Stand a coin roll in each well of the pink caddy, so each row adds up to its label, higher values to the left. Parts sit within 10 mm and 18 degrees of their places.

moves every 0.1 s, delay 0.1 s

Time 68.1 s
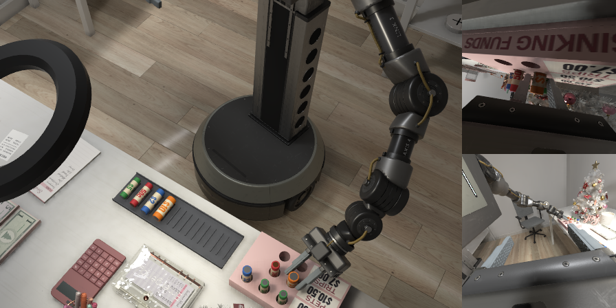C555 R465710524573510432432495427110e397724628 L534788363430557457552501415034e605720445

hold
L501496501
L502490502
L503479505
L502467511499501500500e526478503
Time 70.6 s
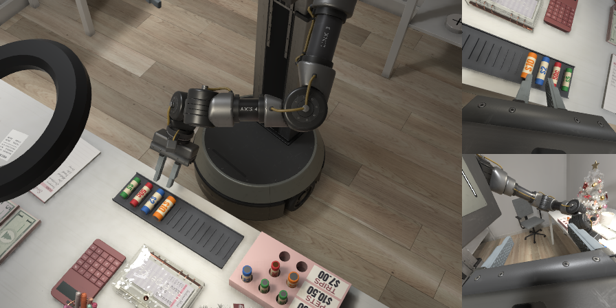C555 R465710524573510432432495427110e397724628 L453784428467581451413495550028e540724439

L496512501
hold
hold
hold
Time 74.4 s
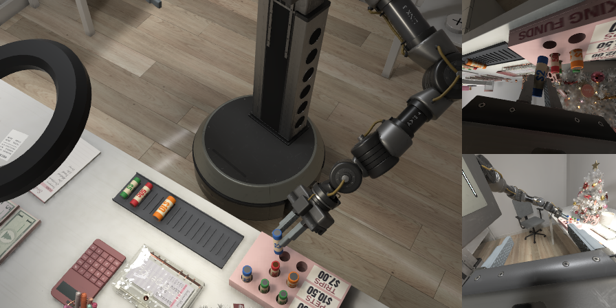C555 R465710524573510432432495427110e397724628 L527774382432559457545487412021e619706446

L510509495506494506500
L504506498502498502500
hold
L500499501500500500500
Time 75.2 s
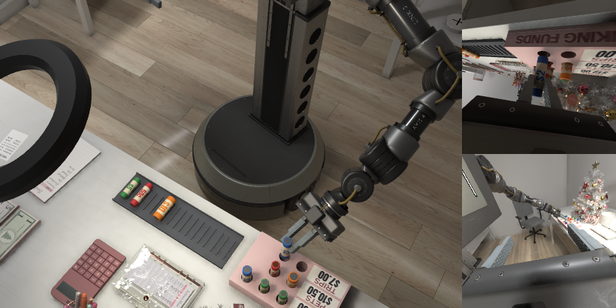C555 R465710524573510432432495427110e397724628 L531777380430557457552500415021e620708448

L499512501
L500515500
L500516501
L500514500
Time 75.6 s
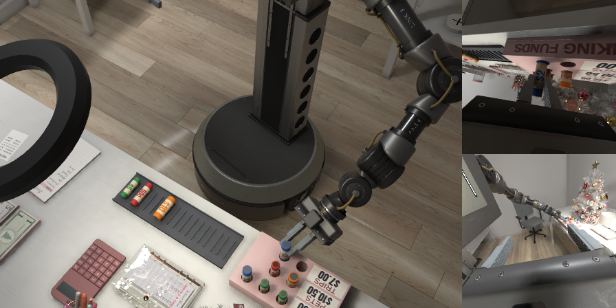C555 R465710524573510432432495427110e397724628 L531783380430558458552501415021e618711449

L500511500
L500507500
L501503501
hold
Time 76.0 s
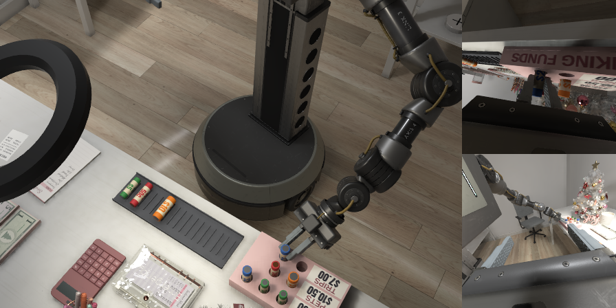C555 R465710524573510432432495427110e397724628 L531787380430558458552501415021e616715450

hold
L500500500
hold
L500500500500500500510
L500500500500500500508
hold
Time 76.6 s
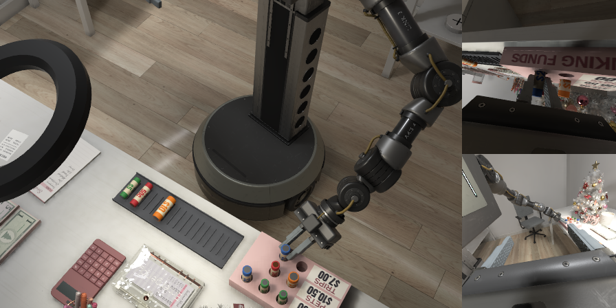C555 R465710524573510432432495427110e397724628 L531787380430558458552501415024e616715450

hold
L501496501
L502489502
L503476504
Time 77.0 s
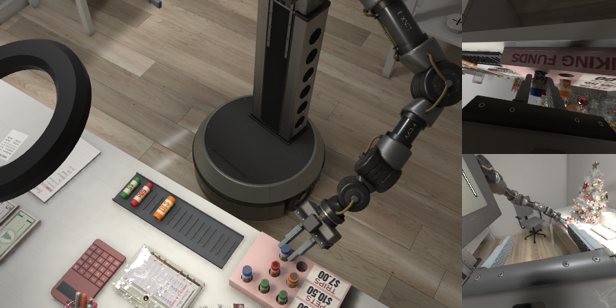C555 R465710524573510432432495427110e397724628 L531787380430558458552501415029e616715450

L502461508e518465493
L493453516495503496500
L477454526488509490500
L461465533481515483500
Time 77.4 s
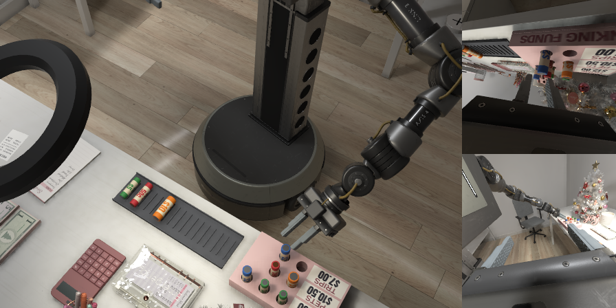C555 R465710524573510432432495427110e397724628 L531773383431558457551497414029e623702447

L450479536475520478500
L444491537472523475500
L441499537472525473500
L441504536473526472500
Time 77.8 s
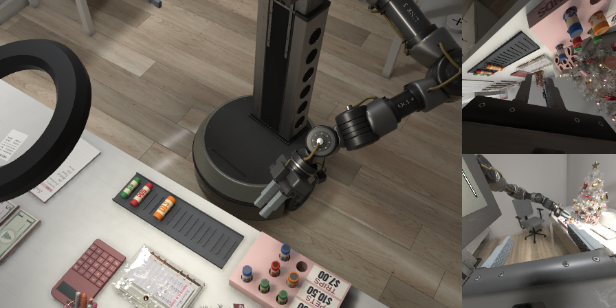C555 R465710524573510432432495427110e397724628 L512763398437563454521457412029e617705444

L441507535474527472500
L441510535475528471500
L441512535476528470500
L440514534477529470500
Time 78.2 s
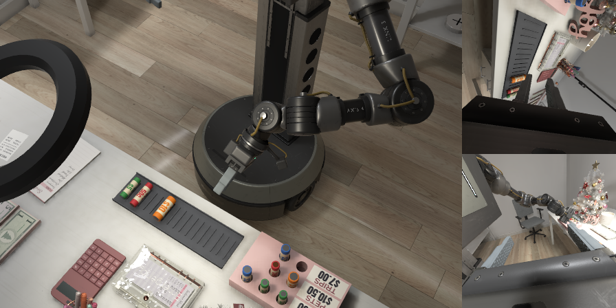C555 R465710524573511432432495427110e397724628 L488766412446568451468429437029e593722440

L442516533478530470500
L441518533479532469500
L442520533480534468500
L445521530482534468500
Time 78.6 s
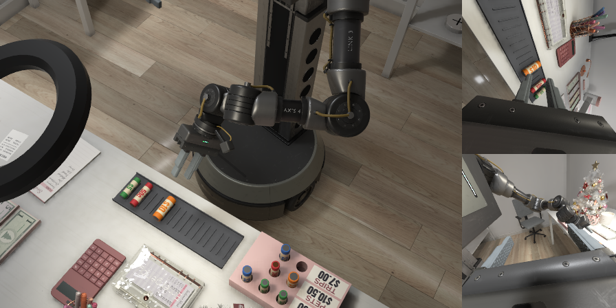C555 R465710524573511432432495427110e397724628 L463772426455574450421441485029e559729440

L449522528483534469500
L456522523486531472500
L466521517489527477500
L477519510493519484500
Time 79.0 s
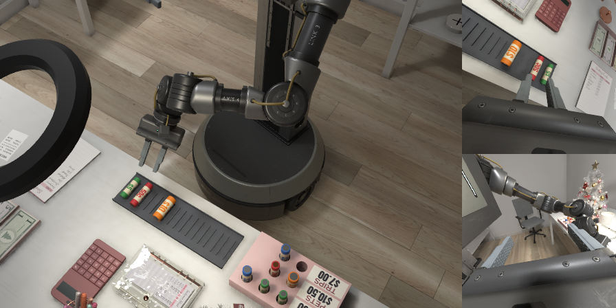C555 R464710524573510432432495427110e397724628 L442781438465579450409483537029e527723444

L487517504497511491500
L495512500
L499505499500501500500
hold
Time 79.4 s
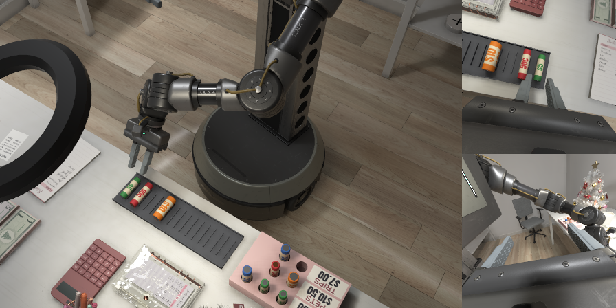C555 R465710524573510432432495427110e397724628 L435788440468581450416501555029e517719447

hold
hold
L498506498
L496511495501499500500
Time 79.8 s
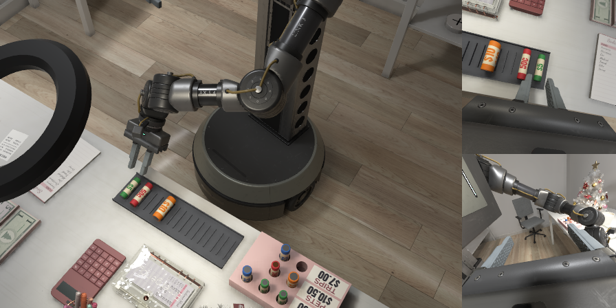C555 R465710524573510432432495427110e397724628 L435788440468581450416500555029e517719447

L495515492
L494515491
L495514491
L496511493
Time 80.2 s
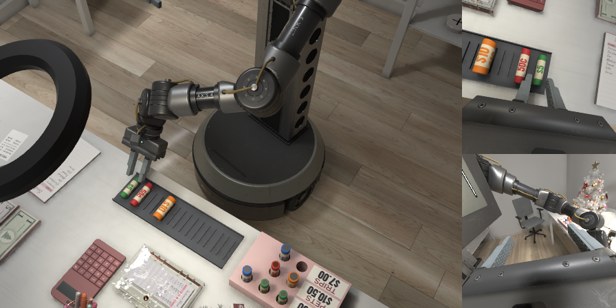C555 R465710524573510432432495427110e397724628 L433794437469581451416500554029e515719448

L497507495
L498503497500500500471
L499501499
hold
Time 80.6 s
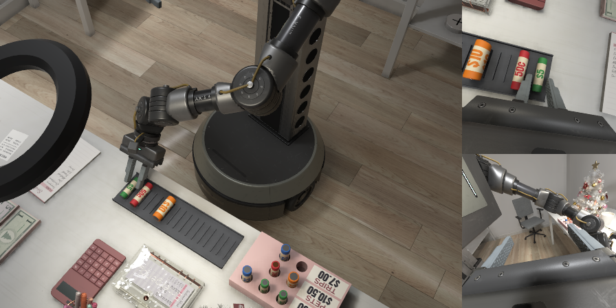C555 R465710524573510432432495427110e397724628 L432797435468581451416500554029e514719449

hold
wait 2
L500499500
L501493500
L502485499500500501500
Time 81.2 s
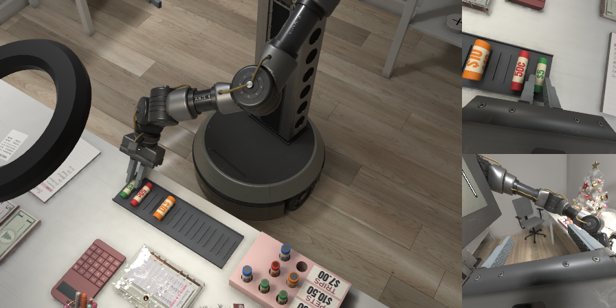C555 R465710524573510432432495427110e397724628 L432797435469581451416500554017e513719449

L510474494501497503500
L520466489503492506500
L533464481506485512500
L543467475509478519500
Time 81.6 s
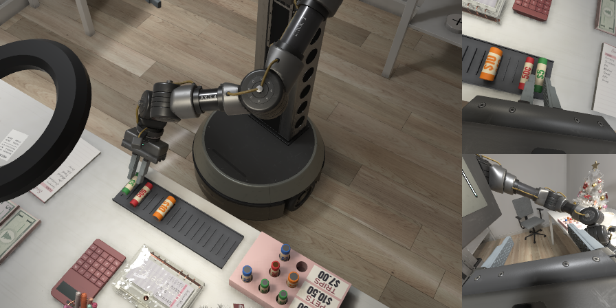C555 R464710524573510432432495427110e397724628 L436788433467581451413495550017e519718444

L551471471511473523500
L555473469513471524500
L557476468514471525500e575501486
L557479468515472526500
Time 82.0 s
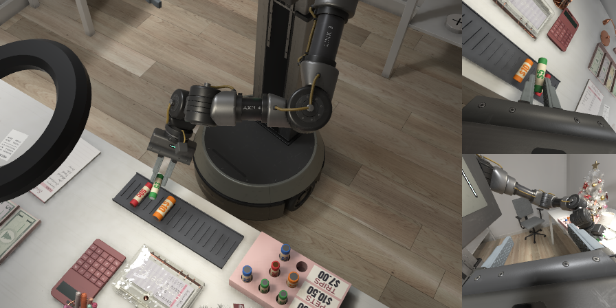C555 R465710524573510432432495427110e397724628 L455775422461578451408463515017e545721436

L558480468516472526500
L558482468517473526500
L557483468517474525500
L558485468518474526500
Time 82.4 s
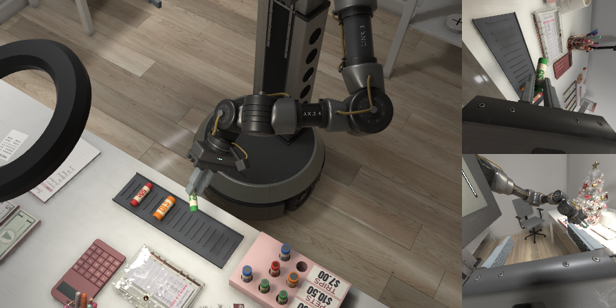C555 R465710524573510432432495427110e397724628 L478767409453573451430435470017e577718433

L557487468520474526500
L558489468521474526500
L558490467523474526500
L558493468524475527500e547457511
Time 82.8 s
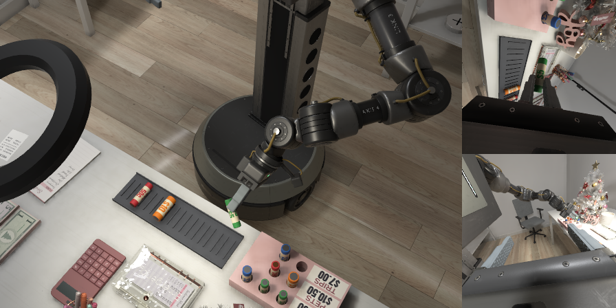C555 R465710524573510432432495427110e397724628 L502762395445568452475432432017e604707437

L558497468526475527500
L558502468528474527500
L553511471528476526500
L547520474526478524500
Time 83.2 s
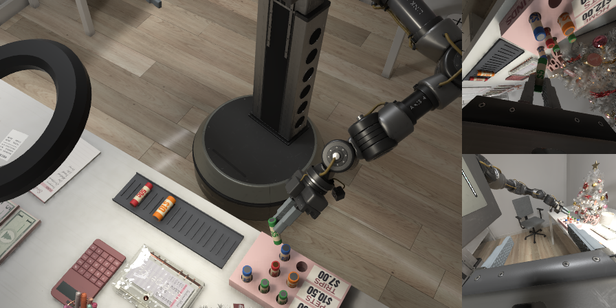C555 R465710524573510432432495427110e397724628 L526761382437563455526463411017e621691441

L534531481519484517500
L521537489512491510500
L509532496505496504500
L502522499
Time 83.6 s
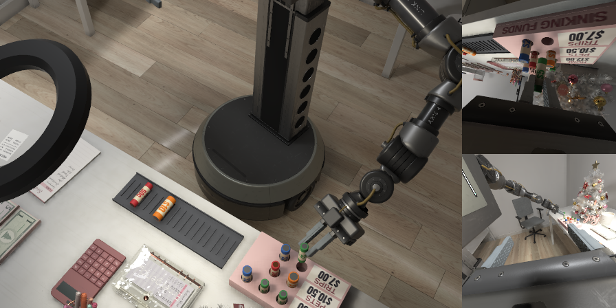C555 R465710524573511432432495427110e397724628 L541772374431558458551498414017e622695444

L499510500
L500503501500500500500
hold
hold
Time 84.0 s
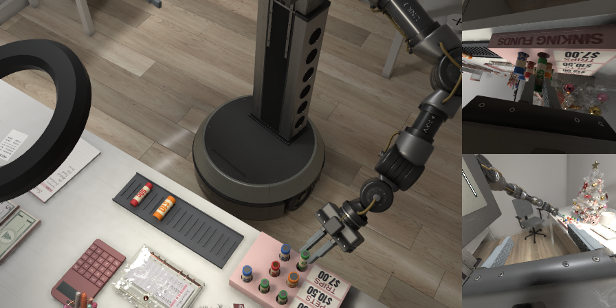C555 R465710524573510432432495427110e397724628 L541778373431558458552500415017e620701445

hold
L499502500
L499506499
L499512500
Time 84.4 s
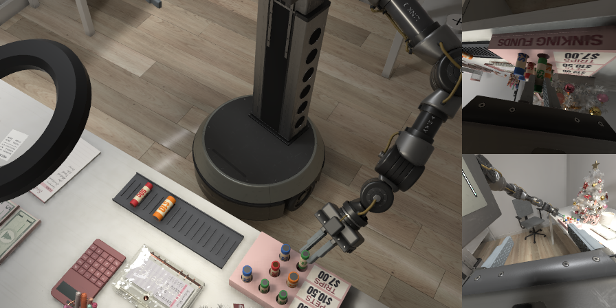C555 R465710524573510432432495427110e397724628 L541779373431558458552500415017e620701445

L500516500
L500517501
L500515500
L500510500
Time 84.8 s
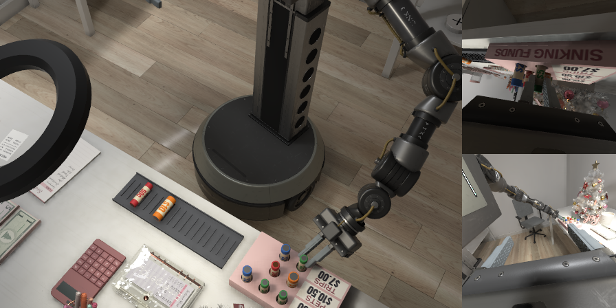C555 R465710524573510432432495427110e397724628 L541785373431558458552500415017e618706446

L500507500
hold
hold
hold
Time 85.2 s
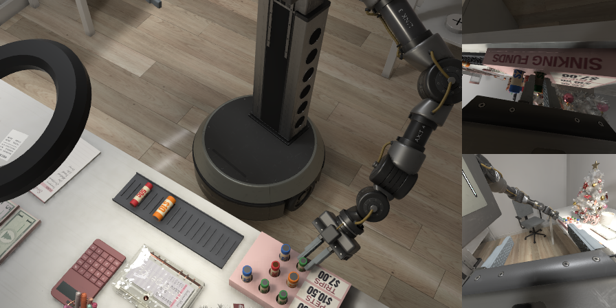C555 R465710524573510432432495427110e397724628 L541788373431558458552500415017e617709446

L500500501500500500511
hold
hold
L500500500
L502497501
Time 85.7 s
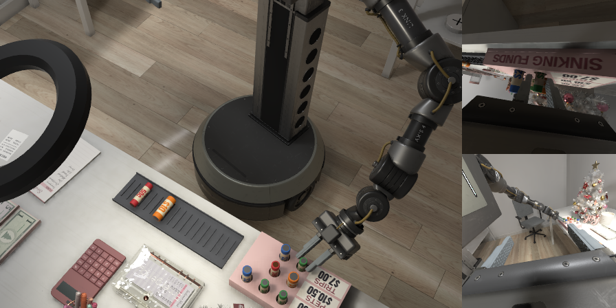C555 R465710524573510432432495427110e397724628 L541788373431558458552500415028e617709446

L505493503
L512485506
L519475511501500499500
L524469515502500497531
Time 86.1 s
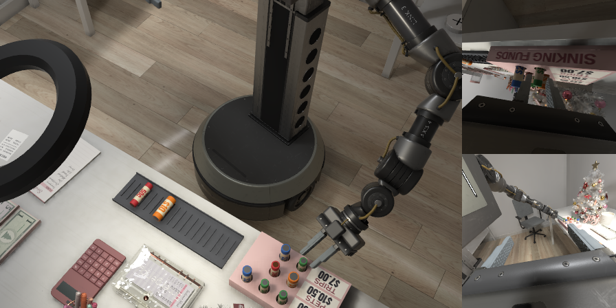C555 R465710524573510432432495427110e397724628 L545784375431559458552500415028e619705446

L526469516504500493500
L526471517506500490500
L524474515507500489500
L520478512506500491500
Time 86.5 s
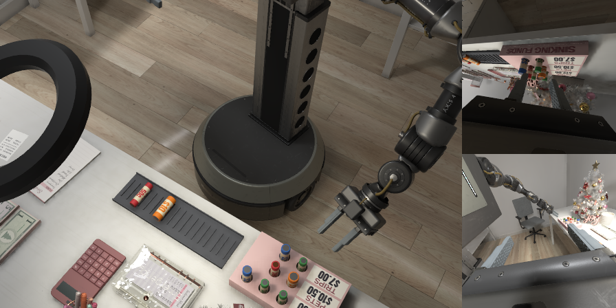C555 R465710524573510432432495427110e397724628 L555771382438568461553500415051e627682444

L514484509504501495500
L509490506502501498500
hold
hold
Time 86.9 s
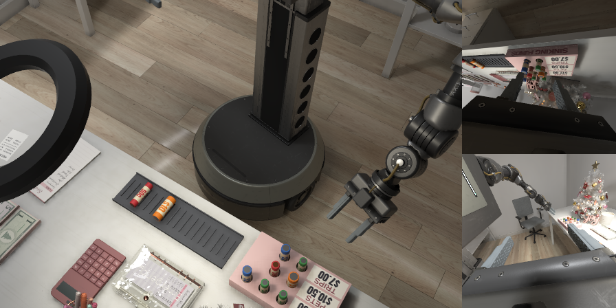C555 R465710524573510432432495427110e398724628 L560765385442574465552500415059e624664441

hold
hold
hold
hold
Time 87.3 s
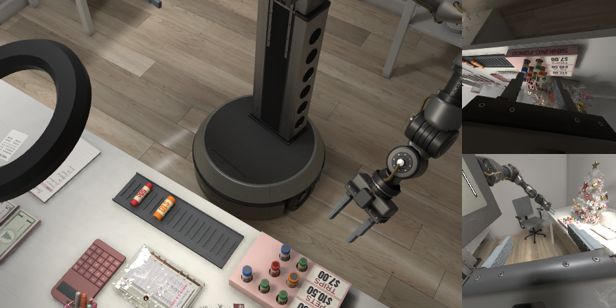C555 R465710524573510432432495427110e397724628 L560765385442574465552501415059e624664441

hold
hold
hold
hold
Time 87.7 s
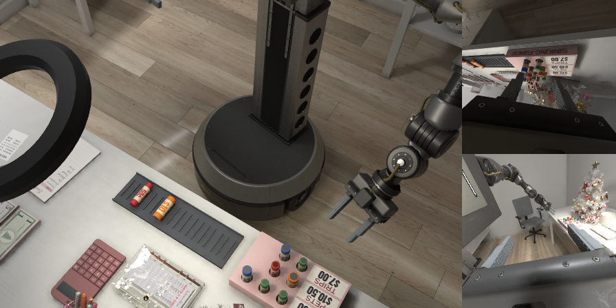C555 R465710524573510432432495427110e397724628 L560765385442574465552501415059e624664441

done
